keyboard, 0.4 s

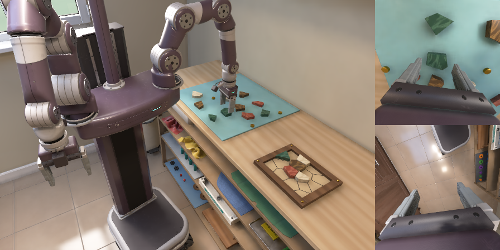R -365 578 525, 0 100 0, 92 0 39, 94. L 187 732 1120, 0 100 0, -39 0 92, 76. Base. Camera 1645, -1 60 80, 100 2 0

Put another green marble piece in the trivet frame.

L> f11 w1
